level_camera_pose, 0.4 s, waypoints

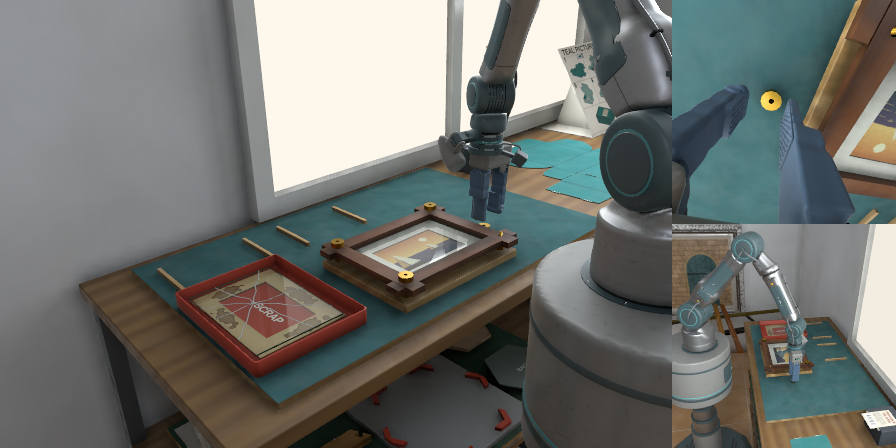R 275 501 1148, -5 100 -4, -77 -6 -63, 38. Base. Camera 557, -2 40 91, 100 6 0
R569625537495600496423494437038 B500500500

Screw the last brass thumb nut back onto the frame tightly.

R568625537496600496422494437038
